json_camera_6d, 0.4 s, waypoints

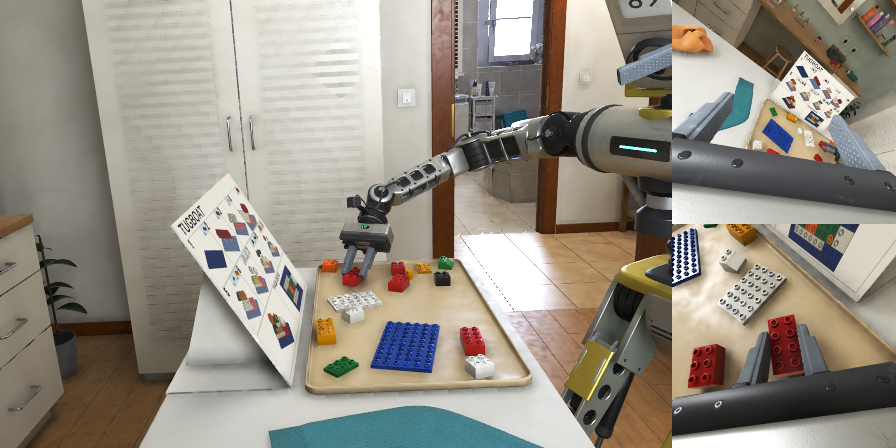R 41 106 1267, -31 78 -54, -90 -6 43, 30. L 357 -142 645, -91 37 18, -11 -64 76, 110. Base. Camera 1263, -5 -96 -26
{"right": {"position": [0.041, 0.106, 1.267], "rotation": [-0.301, -0.619, -0.726, -0.903, -0.059, 0.425], "gripper": 0.030}, "left": {"position": [0.357, -0.142, 0.645], "rotation": [-0.394, -0.676, -0.623, -0.111, -0.638, 0.762], "gripper": 0.110}, "base": [0.000, 0.000, 0.000]}

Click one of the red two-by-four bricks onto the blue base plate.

{"right": {"position": [0.069, 0.113, 1.122], "rotation": [-0.252, -0.619, -0.744, -0.936, -0.040, 0.350], "gripper": 0.020}, "left": {"position": [0.357, -0.142, 0.645], "rotation": [-0.393, -0.676, -0.623, -0.111, -0.638, 0.762], "gripper": 0.110}, "base": [0.000, 0.000, 0.000]}
